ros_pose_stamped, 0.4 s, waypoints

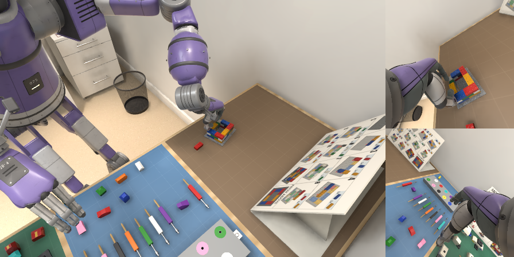R 419 -206 225, 0 0 -100, 100 0 0, 96, tips 15 -12 123, 21 106 124, 4 106 125, -13 107 122. L 515 288 36, 0 0 -100, -11 -99 0, 14, tips 17 -27 107, 17 -70 109, 7 -44 74, -10 -40 66. Base. Camera 765 -229 655, -37 55 -75, 85 52 -4
right_pose: {position: {x: 0.4187, y: -0.2058, z: 0.2247}, orientation: {x: -0.707, y: -0.707, z: 0.000, w: 0.000}}
right_gripper: {position: 0.0960}
right_thumb: {thumb_x: 0.0149, thumb_y: -0.0120, thumb_z: 0.1231}
right_index: {index_x: 0.0211, index_y: 0.1056, index_z: 0.1242}
right_middle: {middle_x: 0.0039, middle_y: 0.1063, middle_z: 0.1253}
right_ring: {ring_x: -0.0126, ring_y: 0.1067, ring_z: 0.1216}
left_pose: {position: {x: 0.5147, y: 0.2876, z: 0.0360}, orientation: {x: -0.998, y: 0.055, z: 0.000, w: 0.002}}
left_gripper: {position: 0.0144}
left_thumb: {thumb_x: 0.0172, thumb_y: -0.0273, thumb_z: 0.1067}
left_index: {index_x: 0.0169, index_y: -0.0697, index_z: 0.1089}
left_middle: {middle_x: 0.0066, middle_y: -0.0437, middle_z: 0.0739}
left_ring: {ring_x: -0.0098, ring_y: -0.0401, ring_z: 0.0658}
base: {forward: 0.0000, left: 0.0000, turn_left: 0.000}

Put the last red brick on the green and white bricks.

right_pose: {position: {x: 0.4186, y: -0.2059, z: 0.2251}, orientation: {x: -0.707, y: -0.707, z: 0.000, w: 0.000}}
left_pose: {position: {x: 0.5122, y: 0.2600, z: 0.0525}, orientation: {x: -0.959, y: 0.284, z: 0.000, w: 0.002}}
left_gripper: {position: 0.0176}
left_thumb: {thumb_x: 0.0173, thumb_y: -0.0235, thumb_z: 0.1066}
left_index: {index_x: 0.0176, index_y: -0.0695, index_z: 0.1077}
left_middle: {middle_x: 0.0066, middle_y: -0.0435, middle_z: 0.0737}
left_ring: {ring_x: -0.0099, ring_y: -0.0403, ring_z: 0.0660}
base: {forward: 0.0001, left: 0.0001, turn_left: 0.000}
